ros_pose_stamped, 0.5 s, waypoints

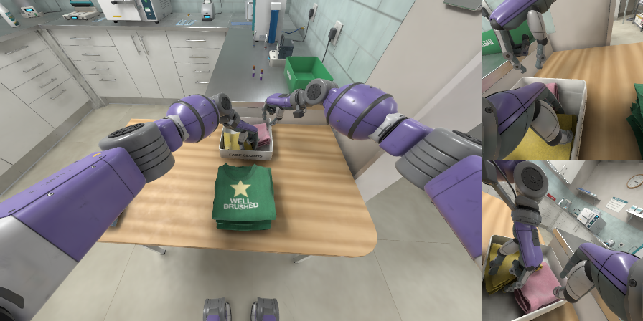R 681 -109 913, 17 17 -97, 69 69 24, 10, tips 15 29 124, 15 65 126, 7 43 74, -10 40 66. L 604 -34 824, -28 -7 -96, -55 83 10, 21, tips 15 -21 124, 15 -72 125, 6 -43 74, -10 -40 66. Base. Head 0 52. Camera 160 0 1312, 62 0 -78, 0 -100 0
right_pose: {position: {x: 0.6810, y: -0.1094, z: 0.9130}, orientation: {x: 0.380, y: 0.917, z: 0.112, w: 0.048}}
right_gripper: {position: 0.0098}
right_thumb: {thumb_x: 0.0153, thumb_y: 0.0291, thumb_z: 0.1244}
right_index: {index_x: 0.0150, index_y: 0.0645, index_z: 0.1256}
right_middle: {middle_x: 0.0066, middle_y: 0.0434, middle_z: 0.0745}
right_ring: {ring_x: -0.0096, ring_y: 0.0399, ring_z: 0.0657}
left_pose: {position: {x: 0.6041, y: -0.0345, z: 0.8235}, orientation: {x: 0.293, y: -0.945, z: -0.009, w: 0.148}}
left_gripper: {position: 0.0212}
left_thumb: {thumb_x: 0.0150, thumb_y: -0.0212, thumb_z: 0.1243}
left_index: {index_x: 0.0152, index_y: -0.0716, index_z: 0.1249}
left_middle: {middle_x: 0.0061, middle_y: -0.0433, middle_z: 0.0743}
left_ring: {ring_x: -0.0099, ring_y: -0.0402, ring_z: 0.0661}
base: {forward: 0.0000, left: 0.0000, turn_left: 0.000}
head: {pan: -0.002, tilt: 0.902}

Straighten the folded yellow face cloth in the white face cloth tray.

right_pose: {position: {x: 0.6814, y: -0.1094, z: 0.9128}, orientation: {x: 0.380, y: 0.917, z: 0.112, w: 0.048}}
right_gripper: {position: 0.0101}
right_thumb: {thumb_x: 0.0152, thumb_y: 0.0293, thumb_z: 0.1243}
right_index: {index_x: 0.0147, index_y: 0.0643, index_z: 0.1255}
right_middle: {middle_x: 0.0064, middle_y: 0.0435, middle_z: 0.0740}
right_ring: {ring_x: -0.0098, ring_y: 0.0400, ring_z: 0.0652}
left_pose: {position: {x: 0.5993, y: -0.0335, z: 0.8211}, orientation: {x: 0.236, y: -0.960, z: -0.017, w: 0.149}}
left_gripper: {position: 0.0000}
left_thumb: {thumb_x: 0.0162, thumb_y: -0.0383, thumb_z: 0.1212}
left_index: {index_x: 0.0174, index_y: -0.0560, index_z: 0.1218}
left_middle: {middle_x: 0.0061, middle_y: -0.0433, middle_z: 0.0713}
left_ring: {ring_x: -0.0099, ring_y: -0.0402, ring_z: 0.0631}
base: {forward: 0.0000, left: 0.0001, turn_left: 0.000}
